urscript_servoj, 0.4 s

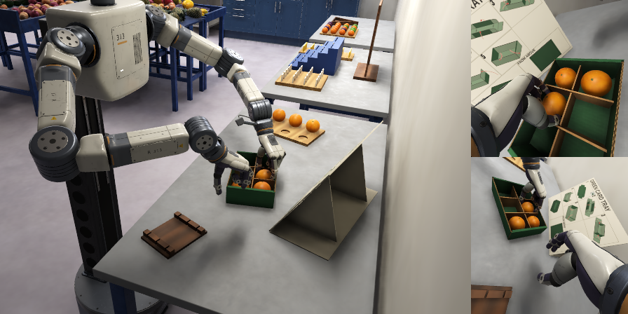R joints 50 50 -58 100 73 -57 -12, 553 -183 1002, 0 0 -100, 61 79 0, 60, tips 15 9 124, 23 84 125, 6 84 125, -10 41 66, -22 39 60. L joints 55 35 -80 85 56 -40 26, 584 76 901, -9 -15 -99, -85 52 0, 34, tips 15 -13 124, 15 -79 125, 6 -45 63, -10 -43 56, -22 -41 51. Torso joints 829. Base. Camera 862 -1039 1624, -29 82 -50, 94 35 4
servoj([0.8663, 0.8792, -1.0153, 1.7520, 1.2735, -0.9910, -0.2109]) # right
rq_move(96) # right
set_thumb([0.015, 0.009, 0.124]) # right
set_index([0.023, 0.084, 0.125]) # right
set_middle([0.006, 0.084, 0.125]) # right
set_ring([-0.010, 0.041, 0.066]) # right
set_little([-0.022, 0.039, 0.060]) # right
servoj([0.9660, 0.6084, -1.3942, 1.4918, 0.9770, -0.6949, 0.4609]) # left
rq_move(164) # left
set_thumb([0.015, -0.013, 0.124]) # left
set_index([0.015, -0.079, 0.125]) # left
set_middle([0.006, -0.045, 0.063]) # left
set_ring([-0.010, -0.043, 0.056]) # left
set_little([-0.022, -0.041, 0.051]) # left
set_torso([0.829])
set_base([0.000, 0.000, 0.0000])

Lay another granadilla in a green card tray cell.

rq_move(97) # right
set_ring([-0.010, 0.041, 0.065]) # right
set_little([-0.021, 0.039, 0.060]) # right
servoj([0.9727, 0.6120, -1.3908, 1.5000, 0.9811, -0.7043, 0.4633]) # left
rq_move(201) # left
set_thumb([0.016, -0.013, 0.124]) # left
set_index([0.015, -0.078, 0.125]) # left
set_little([-0.021, -0.041, 0.051]) # left
